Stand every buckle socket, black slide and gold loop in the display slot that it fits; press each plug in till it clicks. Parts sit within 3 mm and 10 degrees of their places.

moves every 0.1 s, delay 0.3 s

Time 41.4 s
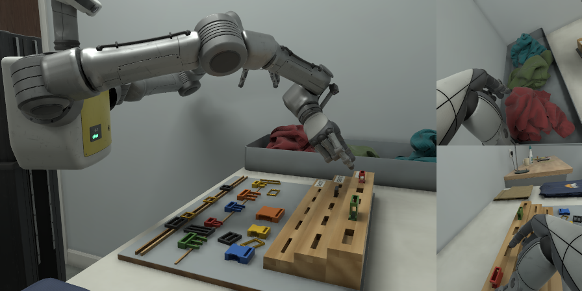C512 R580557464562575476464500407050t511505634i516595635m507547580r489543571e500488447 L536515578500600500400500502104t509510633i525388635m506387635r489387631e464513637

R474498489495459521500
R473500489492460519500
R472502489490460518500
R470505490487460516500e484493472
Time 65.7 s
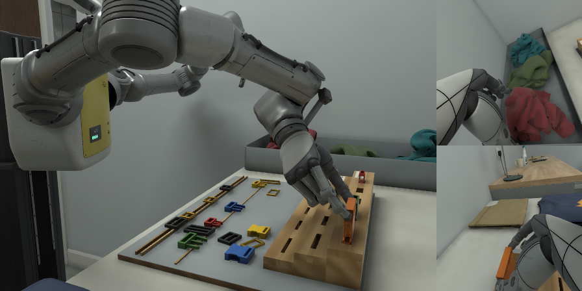C512 R553558389563572471456502410037t513515633i517588635m507548568r489547560e475489376 L536515577500600500400500502104t509510633i525388635m506387635r489387631e464513637

R491491504501490504500t499493500i500507500m500500506r500497507
R494496503503480510500i500502500m500500507r500499507e480489486
R494498508504469515500t500501501i500497500m500500506e474488483
R492498515503463518500m500499505r500500503
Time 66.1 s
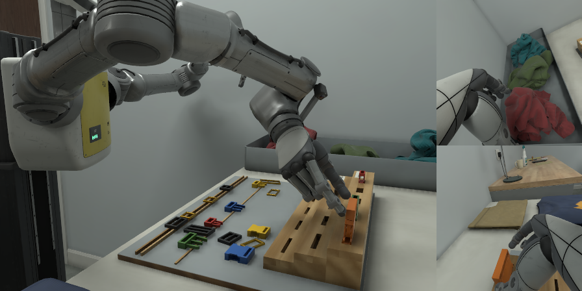C512 R551555390563572471457502410046t512509633i517594635m507547571r489545563e473488375 L536515577500600500400500502104t509510633i525388635m506387635r489387631e464513637

R489499524500461519500
R487500532498461519500
R485501539495462518500m500500501
R484501543493463516500
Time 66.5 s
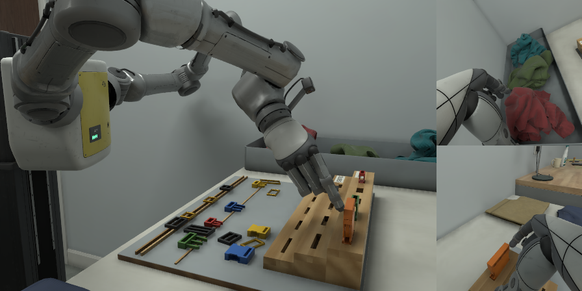C512 R548555395554584498495501400049t511506634i516595635m507547579r489544570e463483368 L535515577500600500400500502104t509510633i525388635m506387635r489387631e464513637

R482502546492465515500
R481503549491467513500e514492513
R480504551489467512500e519490518
R480504552488468510500
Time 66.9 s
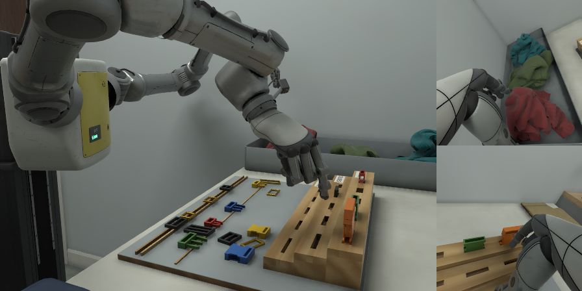C512 R541556411526596513548499413048t511507634i516595635m507547580r489544571e459480366 L536515577500600500400500502104t509510633i525388635m506387635r489387631e464513637

R479505552487468508500
R478505552486468507500
R477506552486469505500
R477506552485469503500e529491539
